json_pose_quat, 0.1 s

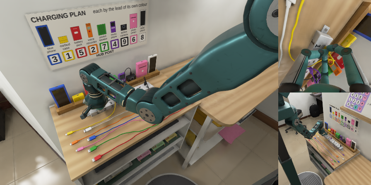R 553 180 49, 57 1 -82, 82 2 57, 5, tips 0 3 143, 13 8 151, -12 7 152. Base. Camera 10 283 592, 61 -42 -67, -55 -83 1
{"arm": {"position": [0.553, 0.180, 0.049], "rotation": [0.210, 0.666, 0.683, 0.215], "gripper": 0.005, "thumb": [0.000, 0.003, 0.143], "index": [0.013, 0.008, 0.151], "middle": [-0.012, 0.007, 0.152]}, "base": [0.000, 0.000, 0.000]}

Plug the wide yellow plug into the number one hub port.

{"arm": {"position": [0.552, 0.179, 0.042], "rotation": [0.206, 0.667, 0.685, 0.209], "gripper": 0.019, "thumb": [0.000, 0.009, 0.138], "index": [-0.020, -0.010, 0.126], "middle": [0.021, -0.011, 0.125]}}
